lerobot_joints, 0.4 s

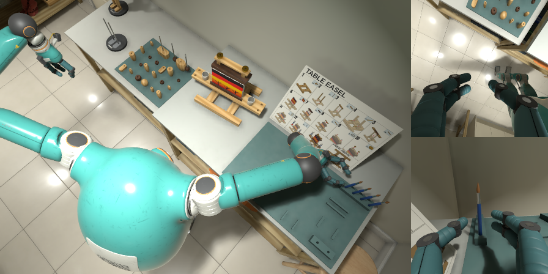R joints 92 81 -120 80 -132 108 57, 348 -725 90, -41 -91 0, -91 41 1, 41, tips 0 -29 145, 12 29 146, -12 29 146. L joints 80 121 -36 110 -59 104 -67, 341 440 302, 0 0 -100, 0 -100 0, 30, tips 0 25 146, 12 -23 147, -12 -23 147. Torso joints 416. Base. Camera -25 -278 1102, 33 13 -93, 32 -95 -2
{"right_j1.pos": 91.6, "right_j2.pos": 81.1, "right_j3.pos": -120.0, "right_j4.pos": 79.8, "right_j5.pos": -131.6, "right_j6.pos": 108.1, "right_j7.pos": 56.5, "right_grip.pos": 33, "right_thumb_x.pos": 0.0, "right_thumb_y.pos": -29.5, "right_thumb_z.pos": 144.9, "right_index_x.pos": 11.5, "right_index_y.pos": 28.5, "right_index_z.pos": 146.3, "right_middle_x.pos": -11.5, "right_middle_y.pos": 28.8, "right_middle_z.pos": 146.4, "left_j1.pos": 80.4, "left_j2.pos": 121.0, "left_j3.pos": -35.9, "left_j4.pos": 110.2, "left_j5.pos": -58.7, "left_j6.pos": 103.8, "left_j7.pos": -66.8, "left_grip.pos": 24, "left_thumb_x.pos": 0.0, "left_thumb_y.pos": 24.5, "left_thumb_z.pos": 145.8, "left_index_x.pos": 11.5, "left_index_y.pos": -23.0, "left_index_z.pos": 146.8, "left_middle_x.pos": -11.5, "left_middle_y.pos": -23.1, "left_middle_z.pos": 146.8, "t1.pos": 416.1, "forward.pos": 0.0, "left.pos": 0.0, "turn_left.pos": 0.0}

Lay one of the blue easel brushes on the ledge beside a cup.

{"right_j1.pos": 91.1, "right_j2.pos": 81.7, "right_j3.pos": -120.0, "right_j4.pos": 79.5, "right_j5.pos": -132.1, "right_j6.pos": 107.1, "right_j7.pos": 56.6, "right_grip.pos": 32, "right_thumb_x.pos": 0.0, "right_thumb_y.pos": -29.0, "right_thumb_z.pos": 144.8, "right_index_x.pos": 11.5, "right_index_y.pos": 27.1, "right_index_z.pos": 146.3, "right_middle_x.pos": -11.5, "right_middle_y.pos": 27.4, "right_middle_z.pos": 146.4, "left_j1.pos": 80.4, "left_j2.pos": 121.0, "left_j3.pos": -35.9, "left_j4.pos": 110.2, "left_j5.pos": -58.7, "left_j6.pos": 103.8, "left_j7.pos": -66.8, "left_grip.pos": 24, "left_thumb_x.pos": 0.0, "left_thumb_y.pos": 25.1, "left_thumb_z.pos": 146.1, "left_index_x.pos": 11.5, "left_index_y.pos": -22.8, "left_index_z.pos": 147.0, "left_middle_x.pos": -11.5, "left_middle_y.pos": -22.8, "left_middle_z.pos": 147.0, "t1.pos": 416.2, "forward.pos": 0.0, "left.pos": 0.0, "turn_left.pos": 0.0}
